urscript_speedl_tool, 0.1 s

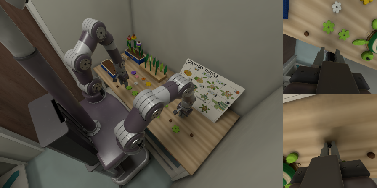R 264 862 450, 0 100 1, 65 1 -76, 13. L -173 754 685, 1 100 0, 81 0 -59, 36. Base. Camera 876, -4 79 61, 100 4 0

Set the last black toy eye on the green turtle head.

speedl(in_tool([-0.006, -0.004, -0.030, 0.00, 0.00, 0.00]), a=5) # right
rq_move(255) # right
speedl(in_tool([0.000, 0.000, 0.000, 0.00, 0.00, 0.00]), a=5) # left
rq_move(157) # left
set_base([0.000, 0.000, 0.00])
